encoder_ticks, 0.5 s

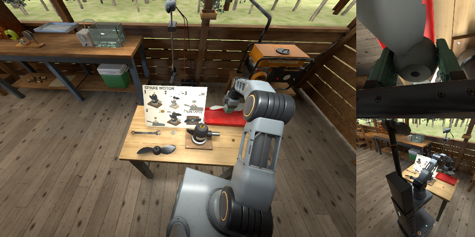R joints -3 45 75 0 60 -100, 615 27 165, 0 0 -100, -98 -22 0, 57. Torso joints 512. Base. Head 17 53. Camera 11 188 752, 57 18 -80, 29 -96 0
2017,2562,2903,2050,2729,912,57,512,0,0,2048,2241,2652

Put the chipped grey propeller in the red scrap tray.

2047,2700,2761,2049,2727,883,47,513,0,0,2048,2240,2652
